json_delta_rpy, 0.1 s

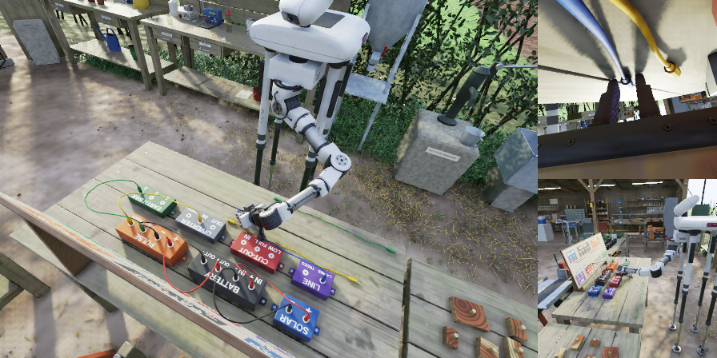R 659 14 15, -31 -68 -67, 91 -42 0, 21. Base. Camera 1208 311 854, -67 -24 -71, -42 90 9

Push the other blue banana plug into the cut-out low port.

{"arm": {"position": {"x": 0.5, "y": -0.4, "z": -0.1}, "rotation": {"roll": 0.2, "pitch": 0.1, "yaw": 0.0}, "grip": 0.00}}
